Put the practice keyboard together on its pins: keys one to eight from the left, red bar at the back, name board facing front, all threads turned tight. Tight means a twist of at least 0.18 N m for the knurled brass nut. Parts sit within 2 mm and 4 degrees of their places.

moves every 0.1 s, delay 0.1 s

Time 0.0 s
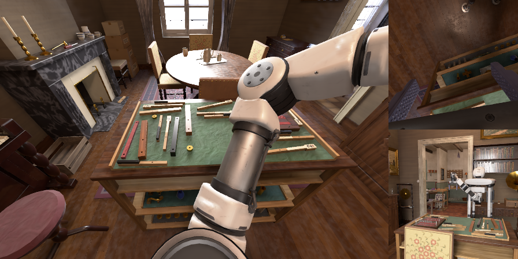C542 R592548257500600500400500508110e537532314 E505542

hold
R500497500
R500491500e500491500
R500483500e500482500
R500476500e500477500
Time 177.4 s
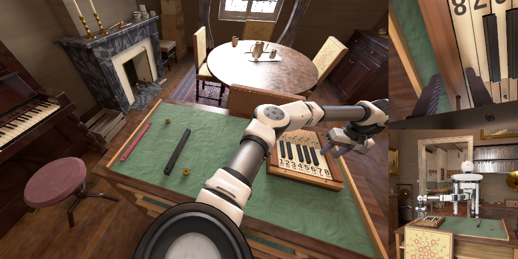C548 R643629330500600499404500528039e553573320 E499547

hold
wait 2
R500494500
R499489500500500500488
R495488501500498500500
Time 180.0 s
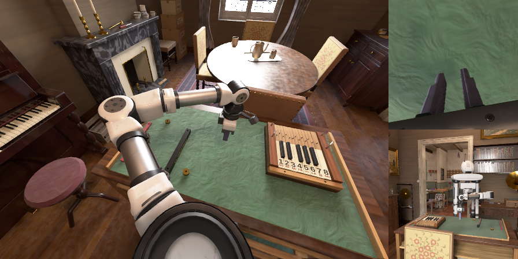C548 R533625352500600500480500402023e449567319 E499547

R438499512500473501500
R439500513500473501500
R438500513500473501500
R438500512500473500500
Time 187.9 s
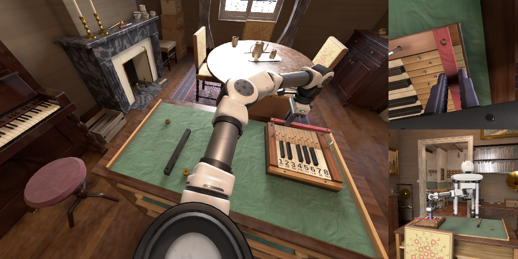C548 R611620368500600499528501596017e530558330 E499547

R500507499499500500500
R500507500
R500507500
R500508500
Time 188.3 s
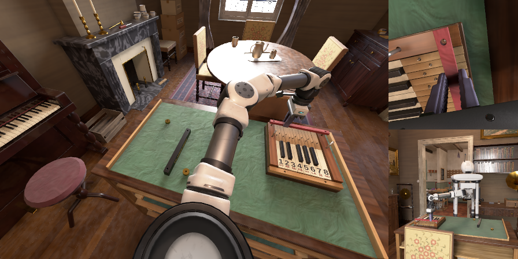C548 R611622368500600496528504596017e530560330 E499547

R500509500
R499507500
R500505500
hold
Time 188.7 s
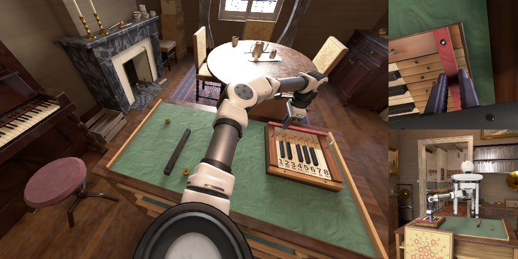C548 R611626368500600496528503596017e530562330 E499547

hold
hold
R500500500500500501510
R500500500500500501506
hold
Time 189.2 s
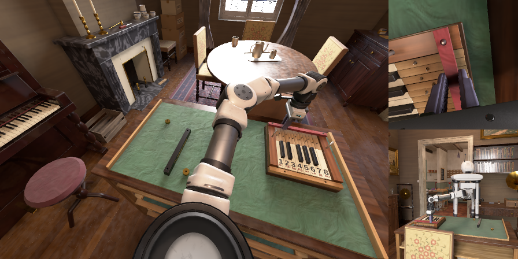C548 R611626368500600496528504596017e530562330 E499547

hold
hold
hold
hold
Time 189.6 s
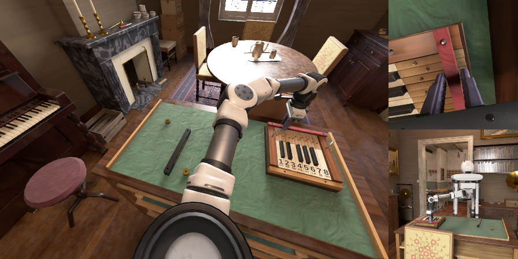C548 R611626368499600496528504596023e531562330 E499547

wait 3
R500496500
R499491500
R497488500500501500500
R493488499500502500507
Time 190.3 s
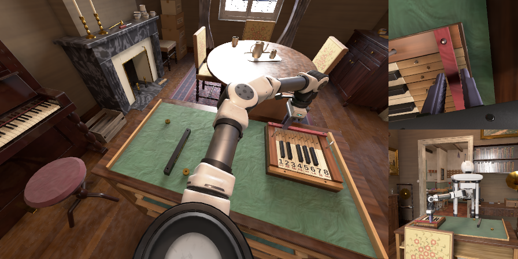C548 R611624368499600496528504596023e531561330 E499547

R482493498500507500500
R469497497500512500500
R455500496500516500500
R446500495500520499500e442493508
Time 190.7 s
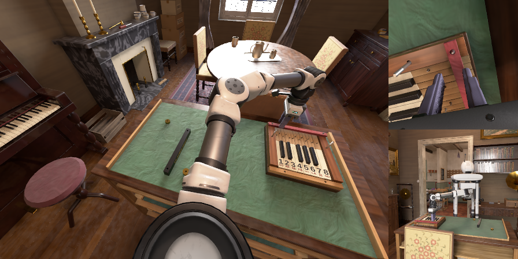C548 R603621367499600497538503593030e522557332 E499547

R441500494500523499500
R438500493499523500500
R438500493499523500500
R438500494500524500500
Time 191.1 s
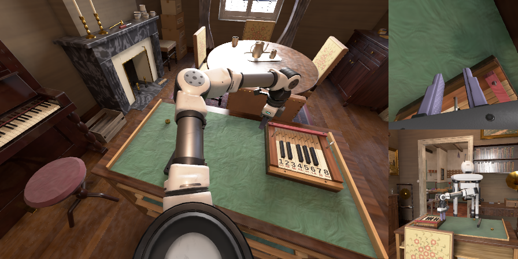C548 R579621365499600498565502576030e496554333 E499547

R438499494500524500500
R438499494499523500500
R439500494499523500500
R439501494500523500500e447506477
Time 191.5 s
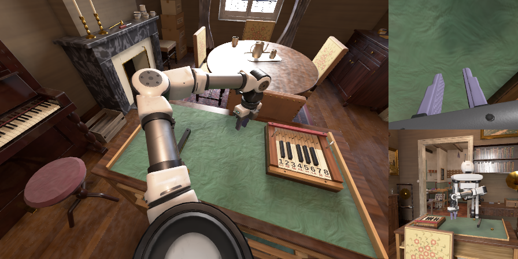C548 R552621362499600499587501549030e471552327 E499547

R439500493500524500500e448506473
R438500493500524500500
R439500494500523500500
R439500494499523500500
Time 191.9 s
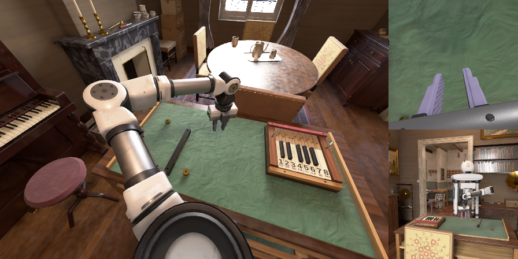C548 R526621360499600500599501516030e448554315 E499547

R440500494499523500500
R442501494500522500500
R451503495500519500500
R461505496500515500500
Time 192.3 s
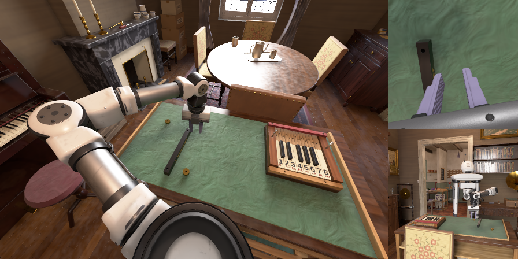C548 R500621357500600501599500483030e431557299 E499547

R476508498499510500500
R488509499499505500500
R496507500500502500500
hold
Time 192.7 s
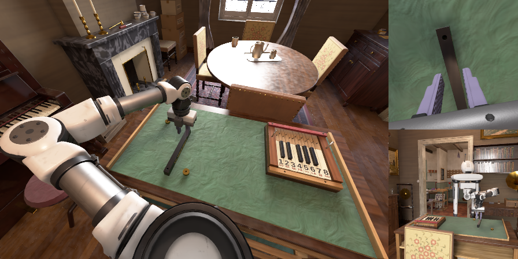C548 R488624356500600500595500468030e425560292 E499547

hold
hold
R500506500
R500512500e499510502
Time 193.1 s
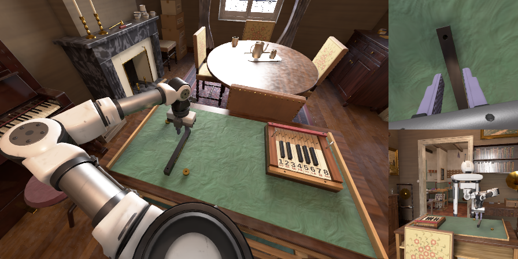C548 R488625356500600500594500467030e425560291 E499547

R500518500
R500521501
R501520500
R501516500
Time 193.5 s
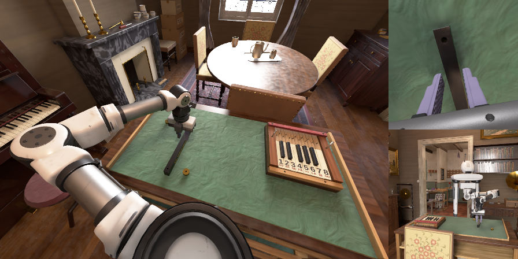C548 R488633356500600500595500467030e424565292 E499547

R500511500
R500506500
R500502500
hold
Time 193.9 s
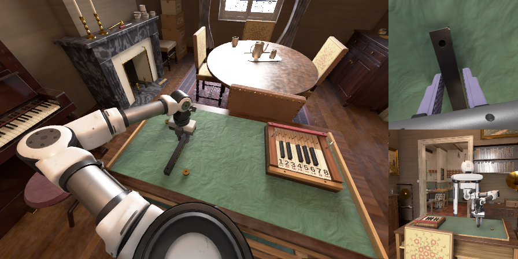C548 R488637356500600500595500467030e424567293 E499547

hold
R500500500500500500470
hold
hold
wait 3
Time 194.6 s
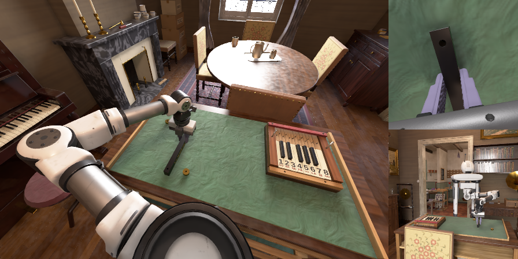C548 R488637356500600500595500467021e424567293 E499547

R500496500
R500489500
R506474500500502500500
R515455499500505500500
R529447498500509500500
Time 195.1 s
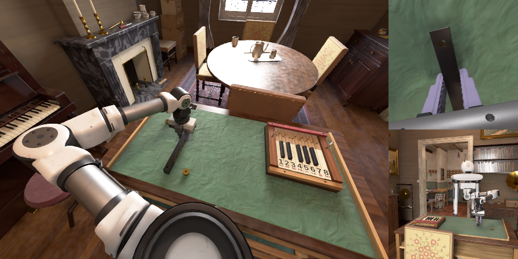C548 R489632356500600501594500466021e425564293 E499547

R544451496500513500500
R557465495499517500500
R563482494499519500500
R565494494500520500500
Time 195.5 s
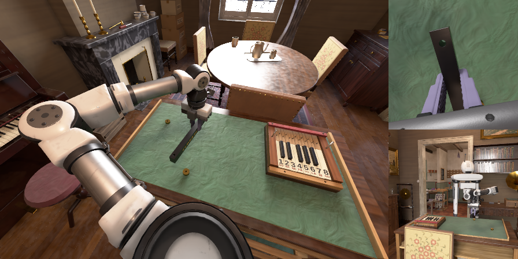C548 R507612354500600501586500450021e433554301 E499547

R566499494500520500500
R566500493500520500500
R565500493500520499500
R565500494500520499500
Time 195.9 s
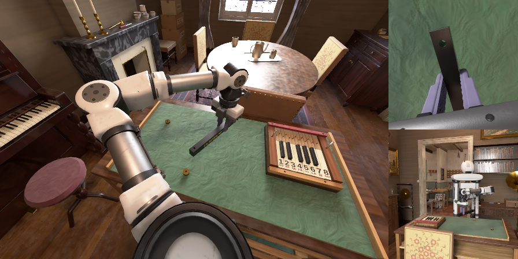C548 R535611352500600500568500426021e451553317 E499547

R565501494500519500500
R566501494500519500500
R566500494500520499500
R565499494500520499500
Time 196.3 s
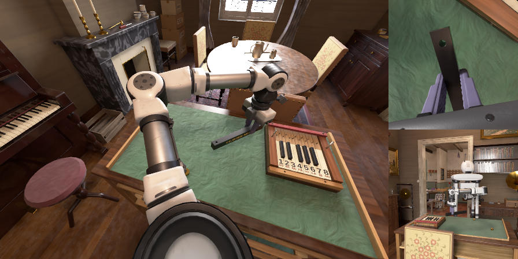C548 R563611349500600500544500410021e475554329 E499547

R565499494501519500500
R565500494501519500500
R565500494500520500500
R565500494500520499500
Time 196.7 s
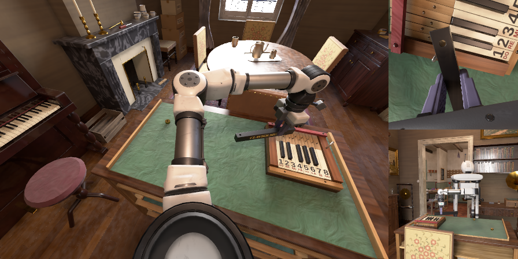C548 R591611346500600500516500401021e502556334 E499547

R565500494500520499500
R562500495501519500500
R556499496501517500500
R544499497501513499500
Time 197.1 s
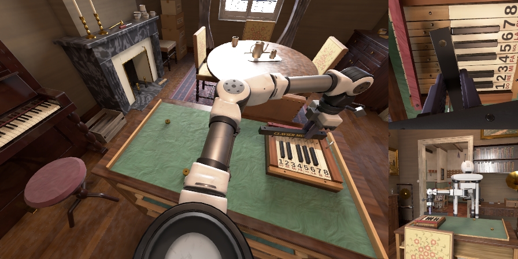C548 R619611343500600499486499401021e530559330 E499547

R527499498500508499500
R513500500500504500500
R505502501
R501503501
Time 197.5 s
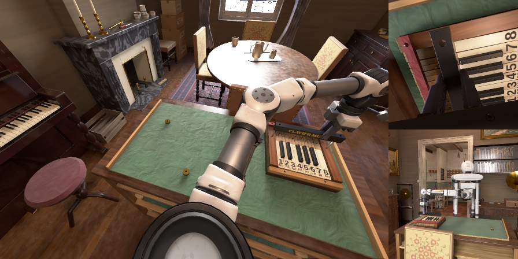C548 R632611342501600499472499404021e544561324 E499547

hold
hold
hold
R499500500
R498502499
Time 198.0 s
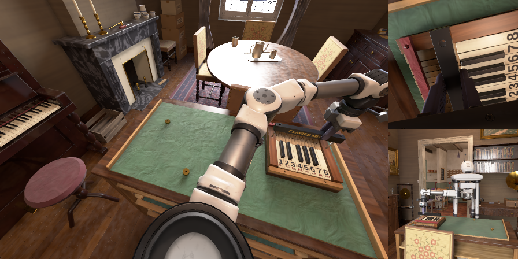C548 R633612342501600499472499404021e544562324 E499547

R498504499
R499506500
R500509500
R500513500
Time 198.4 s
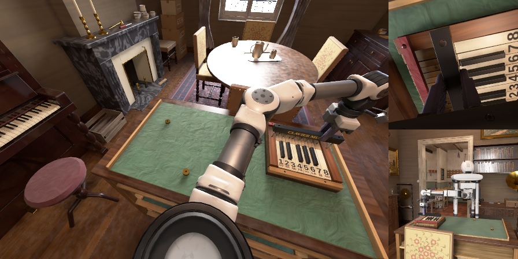C548 R632613342501600499472499404021e543562324 E499547

R500516500
R500517500
R500515500
R500513500
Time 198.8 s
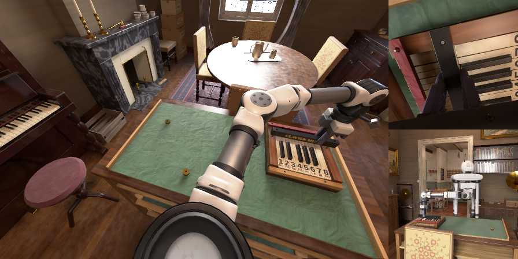C548 R632620342501600499472499404021e543565325 E499547

R500509500
R499505500
R499502500
hold
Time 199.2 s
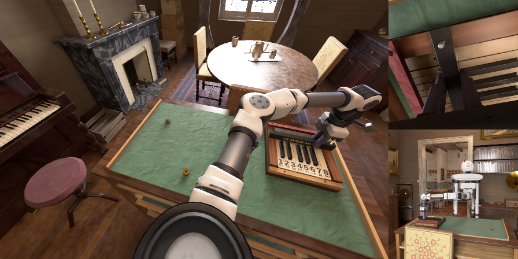C548 R632624342501600499472499404021e543567325 E499547

hold
R500501500500500500510
R500501500500500500506
hold
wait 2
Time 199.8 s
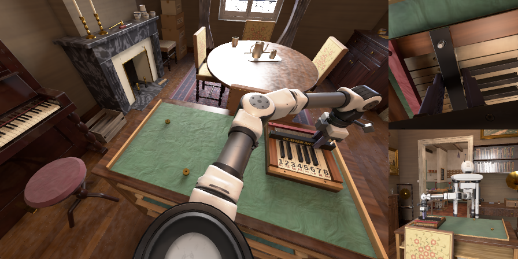C548 R632624342501600499472500404027e543567325 E499547

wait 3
R500494500
R500487500500500500509
R497478501500499500500
R492474503500497500500
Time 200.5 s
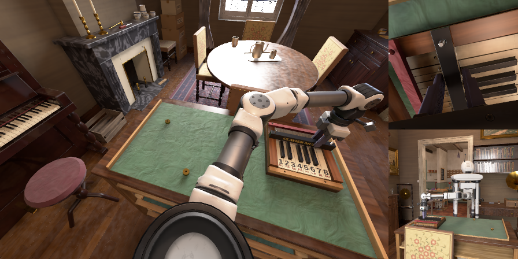C548 R632622342501600499472500404027e543566325 E499547

R479481506500493500500
R465492509500489500500
R451499514499484500500
R442500517499480500500
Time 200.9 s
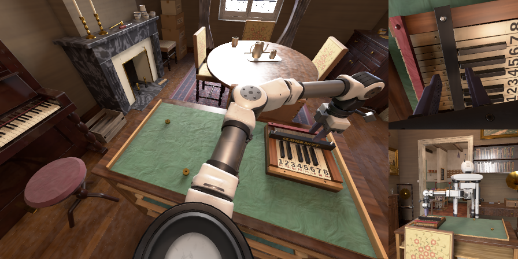C548 R623614344501600500482500402036e534561329 E499547

R438500518500479500500
R437500517500479500500e439498509
R437500517499479500500
R437500518499479501500
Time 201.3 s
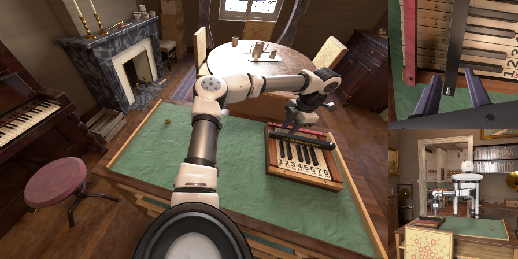C548 R598614351501600500512500401036e508559334 E499547

R438500518500479501500
R438500518500478500500
R437500518500478500500
R437499518499479501500
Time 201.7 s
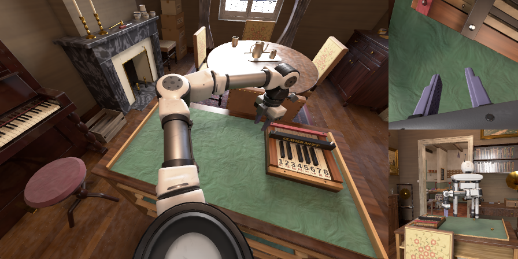C548 R571614359501600500542500409036e484558333 E499547

R438500517499479501500
R438500518500479500500
R437500518500479500500
R437500518500479501500
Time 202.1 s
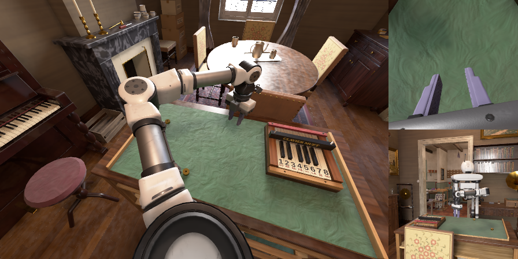C548 R544614367501600500569499427036e463556325 E499547

R438500518500479501500
R438500518500479501500
R437500517500479500500
R437500518500479500500
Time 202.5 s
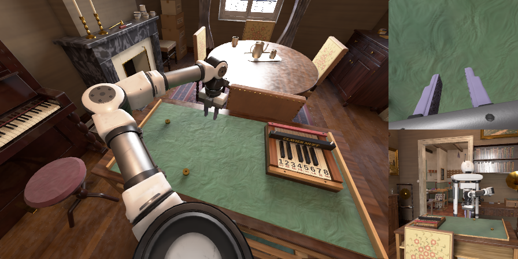C548 R517614374501600500588500452036e448556316 E499547

R438500518500479501500
R438501518500479501500
R438501517500479501500
R439504517500480500500
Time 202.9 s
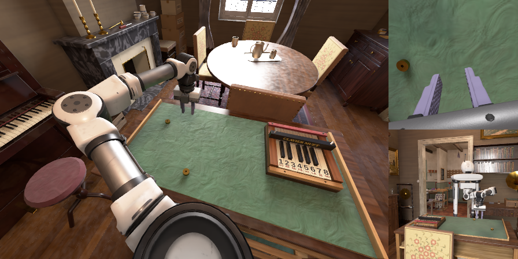C548 R490614382500600500598500482036e438556308 E499547

R448515515500482500500
R458526512500486501500
R474525508500491501500
R487517504
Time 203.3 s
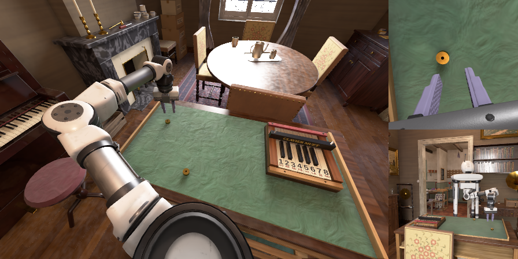C548 R468620388500600500600500508036e434560304 E499547

R495508501501498500500
R498503500
hold
R501500500
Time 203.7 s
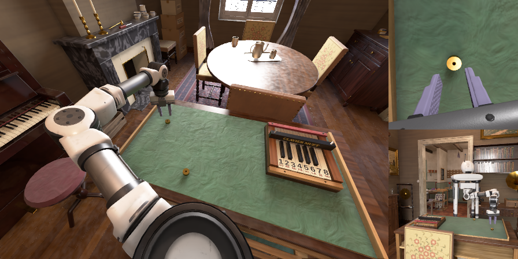C548 R464625389501600500599499513036e433562304 E499547

hold
hold
hold
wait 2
R501506501
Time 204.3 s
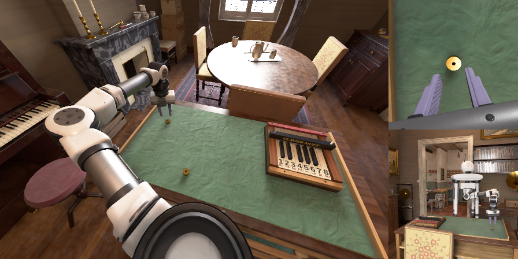C548 R464625389500600500599500513036e433562304 E499547

R502514502
R502521502e500515504
R501524501
R500523500
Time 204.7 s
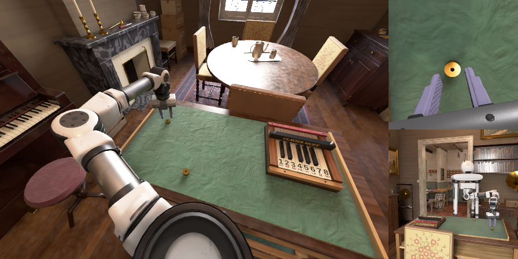C548 R465631390500600500599500513036e433565305 E499547

R500519499
R500513500
R500507500
R500503500
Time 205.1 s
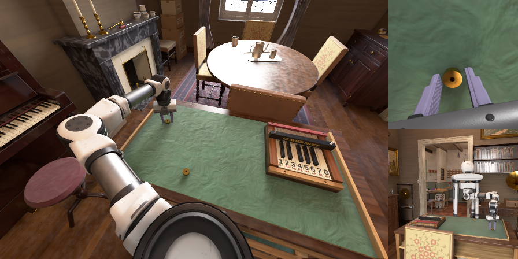C548 R465638390500600500599500513036e433570305 E499547

hold
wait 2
R500500500500499500464
hold
hold
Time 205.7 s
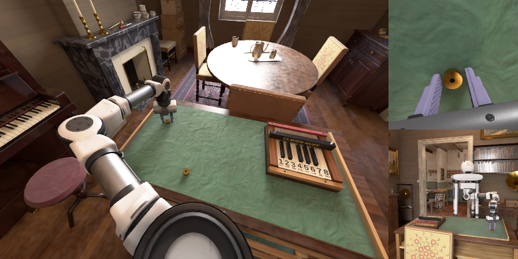C548 R465639390500600500599500514036e433570306 E499547

hold
hold
hold
hold
hold
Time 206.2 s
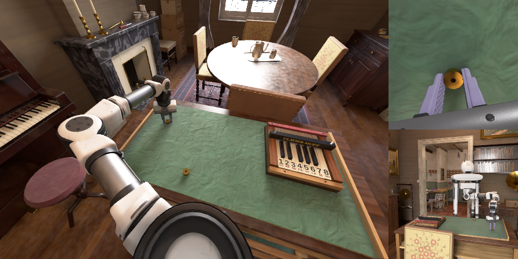C548 R465639390500600500599499514027e433570306 E499547

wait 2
R501495500
R502487499
R509471498500498500500
R520452495499496500500
